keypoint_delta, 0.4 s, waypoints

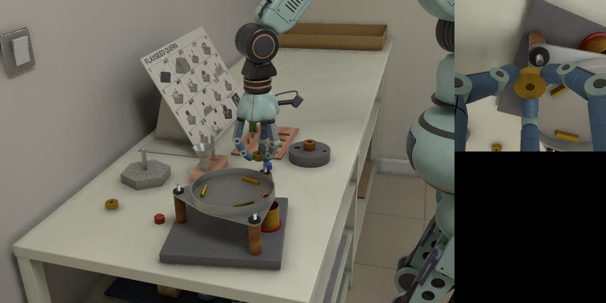R 48 501 1087, 0 100 0, -33 0 -95, 25, tips 0 -20 146, 17 10 146, -18 10 146. Base. Camera 647, -2 41 91, 100 5 0

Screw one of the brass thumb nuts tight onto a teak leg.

R514509492496500487505500514t500512494i484492492m517490490 B500500500
